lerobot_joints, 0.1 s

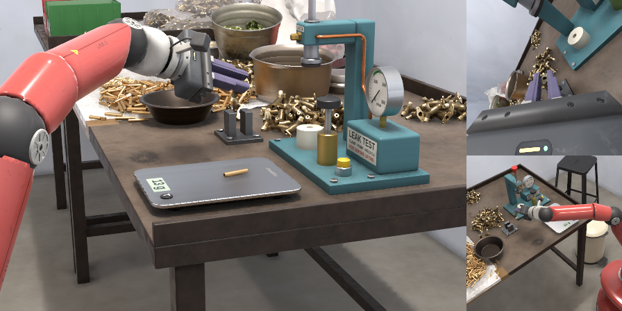R joints -37 23 22 64 -67 52 -65, 592 441 881, 92 17 -36, -14 -70 -70, 13. Torso joints 130. Camera 192 -803 1145, 28 91 -29, 95 -30 -1
{"j1.pos": -36.6, "j2.pos": 22.8, "j3.pos": 22.2, "j4.pos": 64.5, "j5.pos": -67.1, "j6.pos": 51.6, "j7.pos": -65.3, "grip.pos": 12, "t1.pos": 130.0}

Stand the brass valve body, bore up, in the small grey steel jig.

{"j1.pos": -38.9, "j2.pos": 23.8, "j3.pos": 20.8, "j4.pos": 65.1, "j5.pos": -73.9, "j6.pos": 51.1, "j7.pos": -73.3, "grip.pos": 0, "t1.pos": 130.0}
